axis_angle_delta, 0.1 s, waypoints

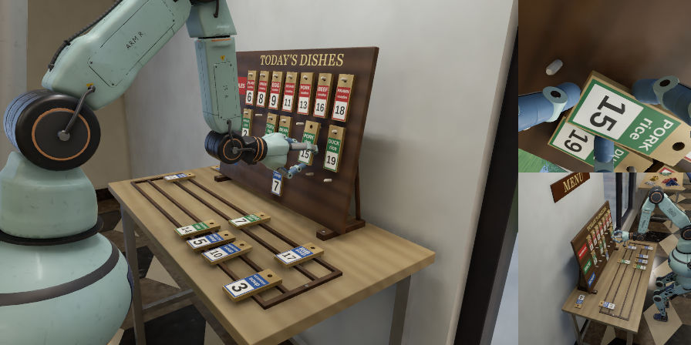R 557 43 964, 98 0 -22, 22 -1 98, 48, tips 0 -30 145, 29 16 146, -29 16 146. Base. Camera -85 -668 1201, 54 79 -29, 82 -57 1

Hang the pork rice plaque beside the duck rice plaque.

position: 2.0 0.1 -0.4; gripper: 3.4; thumb: 0.0 1.0 -0.4; index: -2.1 -0.7 -0.7; middle: 1.9 -0.7 -0.7
base: 0.0 0.0 0.0
